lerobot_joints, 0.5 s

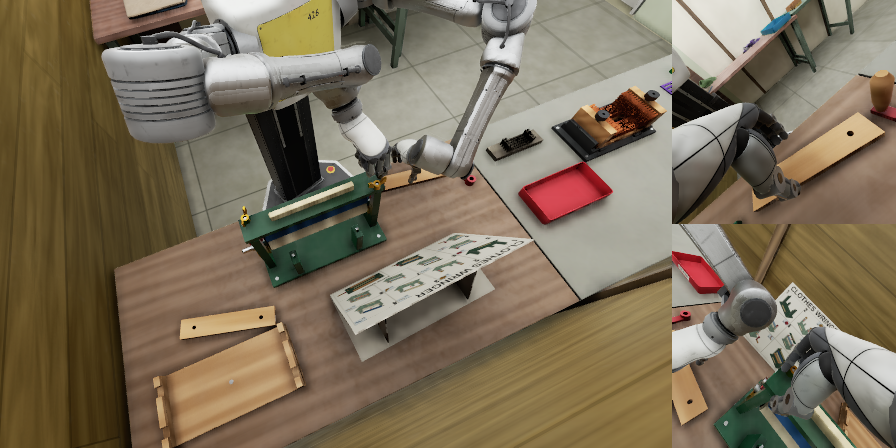R joints 114 52 -96 131 -111 73 -73, 465 -71 1066, 0 0 -100, 100 3 0, 26, tips 14 21 134, 16 79 135, 7 47 80, -11 44 71. L joints 90 35 -109 90 -60 84 34, 454 109 882, 0 1 -100, 89 -45 0, 66, tips 12 -10 134, 25 -93 136, 7 -92 136, -11 -93 131. Torso joints 728. Base. Camera 775 -413 1687, -36 26 -90, 65 75 -5
{"right_j1.pos": 114.1, "right_j2.pos": 52.4, "right_j3.pos": -96.0, "right_j4.pos": 131.3, "right_j5.pos": -110.5, "right_j6.pos": 72.7, "right_j7.pos": -73.4, "right_grip.pos": 25, "right_thumb_x.pos": 13.7, "right_thumb_y.pos": 20.8, "right_thumb_z.pos": 133.9, "right_index_x.pos": 16.0, "right_index_y.pos": 78.6, "right_index_z.pos": 135.3, "right_middle_x.pos": 7.1, "right_middle_y.pos": 47.3, "right_middle_z.pos": 79.6, "right_ring_x.pos": -10.7, "right_ring_y.pos": 43.7, "right_ring_z.pos": 71.5, "left_j1.pos": 89.9, "left_j2.pos": 35.2, "left_j3.pos": -109.3, "left_j4.pos": 90.4, "left_j5.pos": -60.1, "left_j6.pos": 84.1, "left_j7.pos": 33.9, "left_grip.pos": 64, "left_thumb_x.pos": 11.9, "left_thumb_y.pos": -9.7, "left_thumb_z.pos": 134.2, "left_index_x.pos": 24.6, "left_index_y.pos": -92.5, "left_index_z.pos": 135.6, "left_middle_x.pos": 6.8, "left_middle_y.pos": -92.0, "left_middle_z.pos": 135.7, "left_ring_x.pos": -11.4, "left_ring_y.pos": -93.0, "left_ring_z.pos": 131.5, "t1.pos": 727.5, "forward.pos": 0.0, "left.pos": 0.0, "turn_left.pos": 0.0}

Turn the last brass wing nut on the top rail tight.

{"right_j1.pos": 112.2, "right_j2.pos": 57.9, "right_j3.pos": -97.4, "right_j4.pos": 129.3, "right_j5.pos": -111.5, "right_j6.pos": 69.3, "right_j7.pos": -80.5, "right_grip.pos": 26, "right_thumb_x.pos": 13.9, "right_thumb_y.pos": 21.4, "right_thumb_z.pos": 133.9, "right_index_x.pos": 16.5, "right_index_y.pos": 80.7, "right_index_z.pos": 135.3, "right_middle_x.pos": 7.0, "right_middle_y.pos": 47.3, "right_middle_z.pos": 79.2, "right_ring_x.pos": -10.7, "right_ring_y.pos": 43.7, "right_ring_z.pos": 70.8, "left_j1.pos": 89.9, "left_j2.pos": 35.3, "left_j3.pos": -109.3, "left_j4.pos": 90.5, "left_j5.pos": -60.1, "left_j6.pos": 84.1, "left_j7.pos": 33.9, "left_grip.pos": 64, "left_thumb_x.pos": 11.9, "left_thumb_y.pos": -8.5, "left_thumb_z.pos": 134.1, "left_index_x.pos": 24.6, "left_index_y.pos": -93.2, "left_index_z.pos": 135.6, "left_middle_x.pos": 6.9, "left_middle_y.pos": -91.4, "left_middle_z.pos": 135.2, "left_ring_x.pos": -11.5, "left_ring_y.pos": -93.2, "left_ring_z.pos": 131.5, "t1.pos": 727.5, "forward.pos": 0.0, "left.pos": 0.1, "turn_left.pos": 0.0}
